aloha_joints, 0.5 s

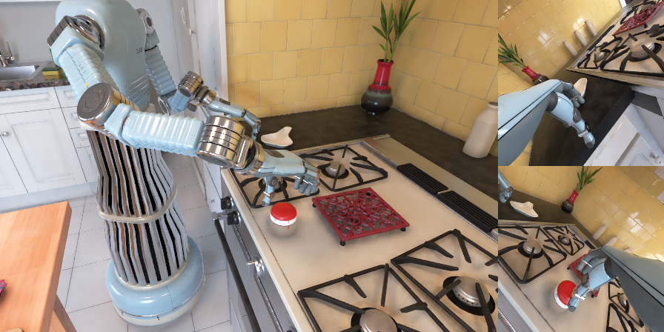R joints 47 55 -10 42 93 -73 -66, 617 -410 1017, 0 1 -100, 74 67 0, 79, tips 16 42 127, 25 137 127, 6 137 127, -11 138 122, -27 141 106. L joints 15 7 -41 121 -25 -95 47, 443 15 941, 0 0 -100, -99 -15 0, 86, tips 16 -38 127, 25 -140 127, 6 -140 127, -11 -141 123, -27 -144 106. Torso joints 483. Camera 619 -966 1428, -12 84 -53, 99 14 0
[0.262, 0.120, -0.716, 2.112, -0.438, -1.664, 0.820, 0.79, 0.016, -0.038, 0.127, 0.025, -0.140, 0.127, 0.006, -0.140, 0.127, -0.011, -0.141, 0.123, -0.027, -0.144, 0.106, 0.814, 0.953, -0.176, 0.732, 1.621, -1.282, -1.155, 0.73, 0.016, 0.042, 0.127, 0.025, 0.137, 0.127, 0.006, 0.137, 0.127, -0.011, 0.138, 0.122, -0.027, 0.141, 0.106, 0.483]

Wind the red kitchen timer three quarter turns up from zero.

[0.256, 0.121, -0.715, 2.104, -0.440, -1.653, 0.827, 0.80, 0.016, -0.037, 0.127, 0.025, -0.141, 0.127, 0.006, -0.140, 0.127, -0.011, -0.141, 0.123, -0.028, -0.144, 0.106, 0.860, 0.928, -0.187, 0.644, 1.614, -1.293, -1.228, 0.73, 0.016, 0.041, 0.127, 0.025, 0.137, 0.127, 0.006, 0.137, 0.127, -0.011, 0.138, 0.122, -0.027, 0.141, 0.106, 0.483]
